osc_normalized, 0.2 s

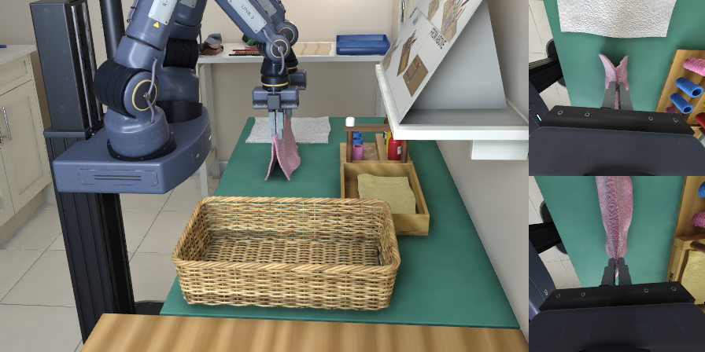R 369 0 121, 1 -1 -100, 100 -2 1, 5. L 376 182 121, 0 0 -100, 100 -3 0, 6. Base. Camera 536 -1430 611, -13 91 -39, 99 13 -4

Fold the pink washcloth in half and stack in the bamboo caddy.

[0.045, -0.146, 0.112, 0.008, -0.041, 0.014, 0.88, 0.039, -0.146, 0.110, 0.004, -0.042, 0.014, 0.87, 0.000, 0.000, 0.000]
